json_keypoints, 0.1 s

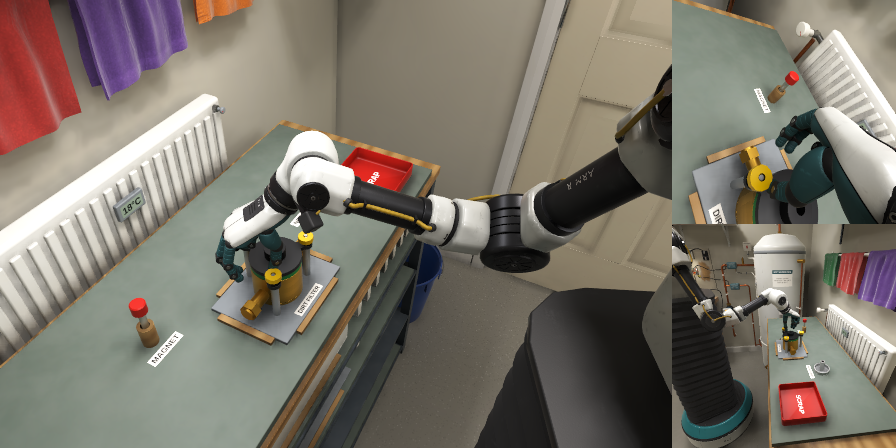R 498 -331 128, 0 0 -100, 97 26 0, 41, tips 12 16 125, 24 72 125, 6 71 125, -10 40 66, -22 39 60. Base. Camera 336 234 756, 3 -74 -67, -100 -6 2
{"arm": {"points": [498.3, -331.1, 247.5, 468.7, -338.5, 127.6, 527.3, -322.9, 127.5], "thumb": [12.1, 15.8, 124.5], "index": [23.8, 71.5, 125.1], "middle": [6.1, 71.5, 125.3], "ring": [-9.8, 40.0, 65.7], "little": [-21.5, 39.1, 59.8]}, "base": [0.0, 0.0, 0.000]}

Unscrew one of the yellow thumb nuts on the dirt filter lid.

{"arm": {"points": [507.0, -309.1, 247.5, 481.0, -315.7, 127.4, 533.4, -301.8, 127.6], "thumb": [12.3, 22.6, 124.1], "index": [23.7, 71.6, 125.1], "middle": [5.8, 71.6, 125.2], "ring": [-9.8, 40.1, 65.0], "little": [-21.2, 39.1, 59.3]}, "base": [0.2, -0.1, 0.000]}
